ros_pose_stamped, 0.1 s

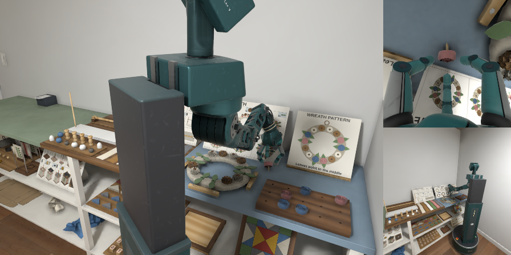R 609 249 912, 7 10 -99, -40 91 6, 52, tips 0 -39 153, 33 19 152, -22 13 152. Base. Camera -314 -512 1535, 49 79 -38, 85 -53 0
pose: {position: {x: 0.6087, y: 0.2494, z: 0.9124}, orientation: {x: -0.203, y: 0.977, z: 0.041, w: 0.046}}
gripper: {position: 0.0523}
thumb: {thumb_x: 0.0000, thumb_y: -0.0390, thumb_z: 0.1530}
index: {index_x: 0.0333, index_y: 0.0193, index_z: 0.1525}
middle: {middle_x: -0.0223, middle_y: 0.0129, middle_z: 0.1524}
base: {forward: 0.0000, left: 0.0000, turn_left: 0.000}

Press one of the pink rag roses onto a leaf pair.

pose: {position: {x: 0.6093, y: 0.2507, z: 0.8973}, orientation: {x: -0.203, y: 0.977, z: 0.041, w: 0.045}}
gripper: {position: 0.0521}
thumb: {thumb_x: 0.0000, thumb_y: -0.0392, thumb_z: 0.1530}
index: {index_x: 0.0338, index_y: 0.0192, index_z: 0.1525}
middle: {middle_x: -0.0223, middle_y: 0.0132, middle_z: 0.1523}
